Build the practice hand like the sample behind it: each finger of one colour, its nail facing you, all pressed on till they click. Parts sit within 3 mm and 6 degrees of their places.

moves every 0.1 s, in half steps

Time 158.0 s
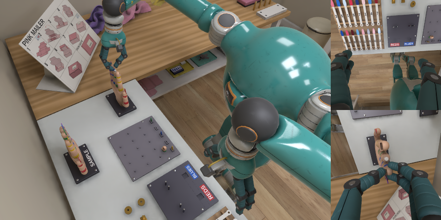C552 R452663434486598486413481455002t500491643i512512646m488509645e496618506 L537640311499600501456499590126t500575645i512426647m488426647e600607277

R500500498
R500496498
hold
R500496498
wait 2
R500498498t500517491i500484493m500486494
R500496498t500501500i500499500m500499500
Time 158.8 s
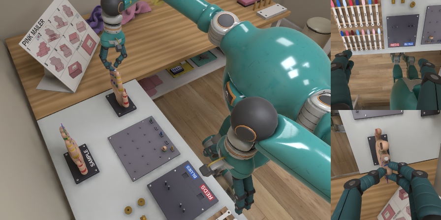C552 R452663434488598487412483455002t500491643i512512646m488509645e495619505 L537640311499600501456499590126t500575645i512426647m488426647e600607277

R500484498t500499500i500501500m500501500
R500468498500502500500t500498500i500502500m500503500
R506448491499516498500t500498499i500503499m500503499
R517450482496534493500t500496500m500504500
R531470467494554490500t500495501m500504501e490486481
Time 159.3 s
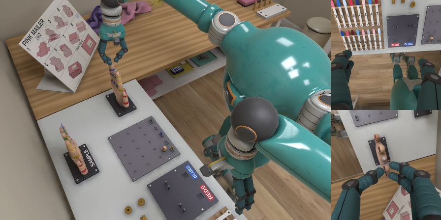C552 R453655432488598487409484463009t500488644i512515647m488512645e494617503 L537640310499600501456499590126t500575645i512426647m488426647e600607277

R545494453493568488500t500495501m500504501e489488479
R548510450491576485500t500496501
R542520455491578485500
R537522460493578486500
R536524464494580484500t500499501
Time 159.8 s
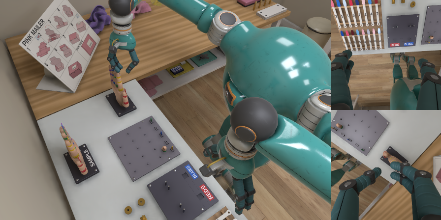C552 R465656420492599486406497534017t500482645i512517646m488517646e490616497 L537640311499600501456499590126t500575645i512426647m488426647e600607277

R534526465494580484500
R533526467494578484500e491496479
R531526467496578484500
R529524468496580484500
R528526470496580484500
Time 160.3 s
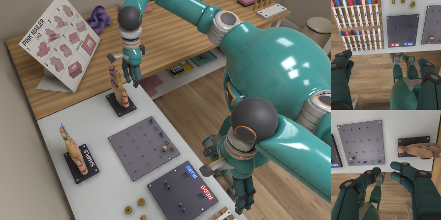C552 R474663410497599485455512588018t500482646i512517646m488517646e487616492 L537640310499600501456499590126t500575645i512426647m488426647e600607277

R528528470498578485500
R528528470498578483500
R528528470498578483500e491500479
R528530472500578484500
R528530472502580484500
